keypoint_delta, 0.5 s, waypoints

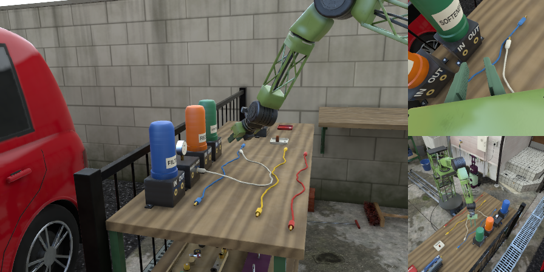R 114 388 1449, -41 60 69, 86 0 51, 32. Base. Camera 492, -1 24 97, 100 3 0

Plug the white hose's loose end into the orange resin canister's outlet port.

R507529605568505542582505502 B500500500
